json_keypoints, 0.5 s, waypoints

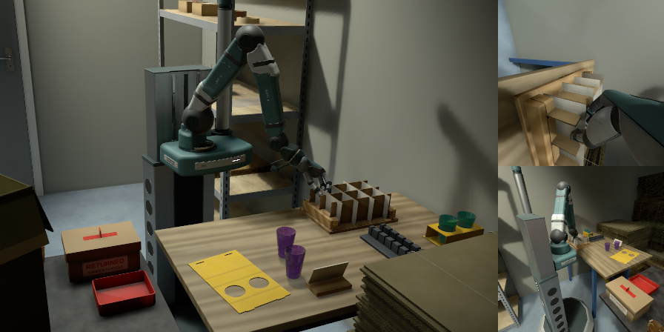R 436 282 88, 74 -9 -66, 5 100 -8, 0, tips 14 38 124, 20 51 124, 4 50 125. Base. Camera 1627 -833 760, -78 53 -34, 55 84 4
{"arm": {"points": [346.8, 293.8, 167.2, 435.4, 272.5, 88.4, 436.4, 292.4, 86.8], "thumb": [14.1, 37.6, 124.4], "index": [20.4, 51.3, 124.4], "middle": [3.9, 50.4, 125.2]}, "base": [0.0, 0.0, 0.000]}

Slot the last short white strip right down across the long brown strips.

{"arm": {"points": [347.5, 291.0, 159.5, 436.3, 261.3, 82.0, 437.5, 298.7, 78.3], "thumb": [15.0, 29.1, 123.7], "index": [21.7, 64.5, 124.5], "middle": [3.6, 61.3, 125.1]}}
